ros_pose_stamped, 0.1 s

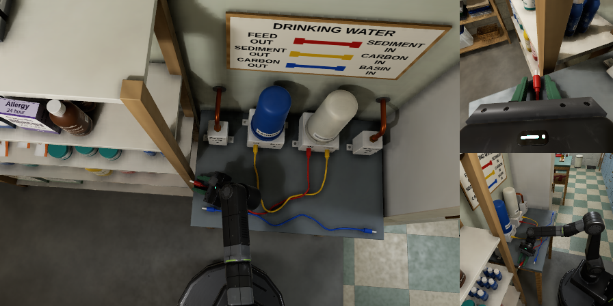R 452 389 17, -11 78 -62, 99 14 0, 34. Base. Camera 339 200 1295, 20 11 -97, 48 -87 0
pose: {position: {x: 0.4519, y: 0.3888, z: 0.0172}, orientation: {x: -0.590, y: -0.680, z: -0.285, w: 0.328}}
gripper: {position: 0.0342}
base: {forward: 0.0000, left: 0.0000, turn_left: 0.000}

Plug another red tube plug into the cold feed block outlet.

pose: {position: {x: 0.4528, y: 0.3887, z: 0.0176}, orientation: {x: -0.590, y: -0.680, z: -0.285, w: 0.328}}
gripper: {position: 0.0002}
